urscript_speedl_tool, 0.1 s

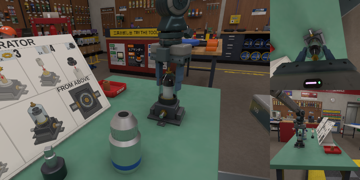R 99 171 459, 0 100 0, 71 -1 -70, 57. Camera 1085, -1 38 93, 100 3 0

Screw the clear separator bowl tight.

speedl(in_tool([0.002, 0.002, 0.004, 0.00, -0.01, 1.95]), a=5)
rq_move(149)
